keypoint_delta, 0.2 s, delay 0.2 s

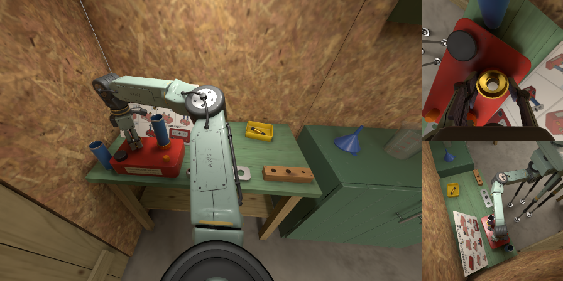R -334 451 489, 0 100 1, -45 -1 89, 57. Base. Head 5 43. Camera 1354, 0 68 74, 100 0 0

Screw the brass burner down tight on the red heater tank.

R499500499493500502508500497 B500500500
